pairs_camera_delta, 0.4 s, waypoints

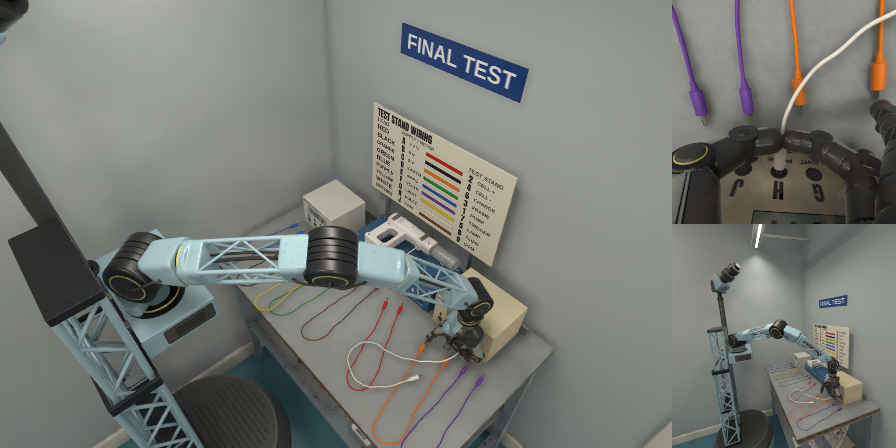R 382 395 1430, 5 71 70, -67 -50 55, 0, tips 0 -13 159, 30 95 176, 0 8 161, -30 94 177. Camera 1326, -4 -72 -69

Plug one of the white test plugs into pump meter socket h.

position x=+7 y=-4 z=+4 rotation rx=+2.0 ry=-0.5 rz=-3.8 thumb thumb_x=+0 thumb_y=+6 thumb_z=-3 index index_x=+0 index_y=+0 index_z=+0 middle middle_x=+0 middle_y=-8 middle_z=-5 ring ring_x=+0 ring_y=+0 ring_z=+0
